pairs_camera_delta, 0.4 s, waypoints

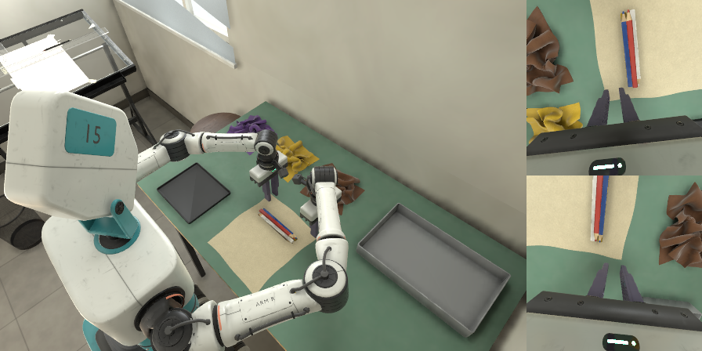R 177 174 1086, 7 65 76, 74 -54 40, 28. L 29 69 1210, 8 65 76, -74 55 -39, 23. Base. Camera 1025, -7 -65 -76

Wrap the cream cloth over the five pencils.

R: position x=-7 y=+13 z=+42 rotation rx=+0.3 ry=+0.0 rz=+0.0 | L: position x=-3 y=-3 z=+35 rotation rx=+0.1 ry=+0.1 rz=+0.0 grip=+3 | base forward=+0 left=+0 turn_left=+0.0
